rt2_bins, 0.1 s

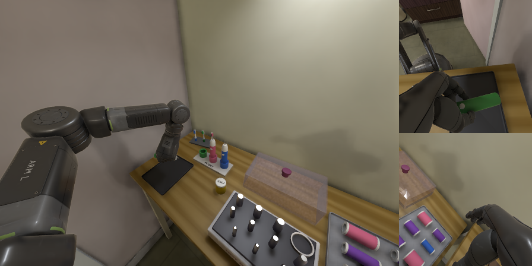R 380 -373 258, 0 0 -100, 100 0 0, 96, tips 15 -12 123, 21 106 124, 4 106 125, -13 107 122, -28 104 102. L 482 373 109, 33 35 -88, 93 4 36, 10, tips 15 -30 124, 16 -65 125, 6 -45 63, -10 -41 57, -22 -41 51. Base. Head 24 25. Camera 162 38 502, 75 38 -55, 41 -91 -7

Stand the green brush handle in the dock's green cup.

0 128 128 128 128 128 128 0 128 128 128 128 128 128 128 128 128 128 128 128 128 128 128 131 125 132 117 124 138 255 128 128 128 128 128 128 128 128 128 128 127 128 128 128 128 128 128 128 128 128
